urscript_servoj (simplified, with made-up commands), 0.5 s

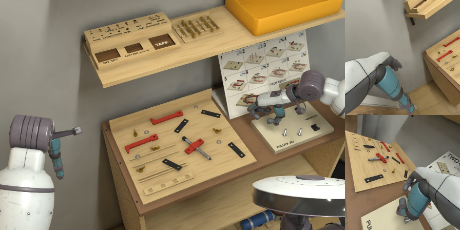R joints 123 74 -78 119 90 -58 7, 684 -275 79, 5 5 -100, 77 64 7, 13, tips 24 35 133, 26 82 135, 9 54 93. L joints 143 79 -69 106 87 -93 26, 644 495 317, 0 0 -100, -100 0 0, 119, tips 22 14 152, 30 -130 154, 6 -130 154. Torso joints 282. Base. Camera -136 444 1195, 64 -26 -72, -40 -92 -2
right: servoj([2.1463, 1.2886, -1.3632, 2.0774, 1.5642, -1.0036, 0.1147])
right: rq_move(227)
right: set_thumb([0.024, 0.035, 0.133])
right: set_index([0.026, 0.082, 0.135])
right: set_middle([0.009, 0.054, 0.093])
left: servoj([2.4953, 1.3873, -1.1957, 1.8505, 1.5192, -1.6201, 0.4512])
left: rq_move(0)
left: set_thumb([0.022, 0.014, 0.152])
left: set_index([0.030, -0.130, 0.154])
left: set_middle([0.006, -0.130, 0.154])
set_torso([0.282])
set_base([0.000, 0.000, 0.0000])

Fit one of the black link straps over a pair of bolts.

right: servoj([2.1641, 1.0145, -1.3885, 1.9573, 1.3996, -1.0459, 0.3291])
right: set_middle([0.009, 0.054, 0.092])
left: servoj([2.4925, 1.3896, -1.1969, 1.8523, 1.5198, -1.6162, 0.4515])
set_torso([0.284])
